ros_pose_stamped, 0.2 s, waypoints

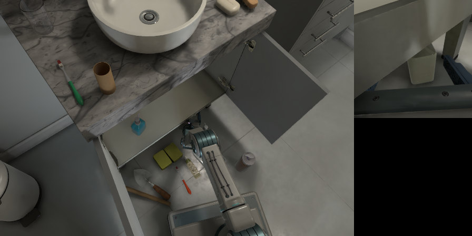R 766 -35 123, 90 -29 -33, -30 -95 0, 103. Camera 128 266 1496, 41 -15 -90, -24 -97 5
pose: {position: {x: 0.7660, y: -0.0348, z: 0.1233}, orientation: {x: 0.805, y: -0.126, z: 0.573, w: 0.088}}
gripper: {position: 0.1026}

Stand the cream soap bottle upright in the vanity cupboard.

pose: {position: {x: 0.7757, y: -0.0375, z: 0.1233}, orientation: {x: 0.805, y: -0.125, z: 0.573, w: 0.088}}
